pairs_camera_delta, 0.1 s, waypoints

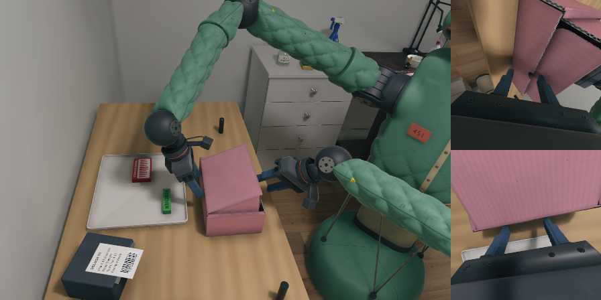R -78 92 898, 35 70 63, 15 62 -77, 70. L 111 94 898, -71 29 64, -68 -50 -54, 49. Base. Camera 702, 8 -79 -61

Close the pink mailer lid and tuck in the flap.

R: position x=+0 y=+0 z=+0 rotation rx=+0.0 ry=-0.1 rz=-0.2 | L: position x=-2 y=+3 z=+5 grip=+1 | base forward=+0 left=+0 turn_left=+0.0
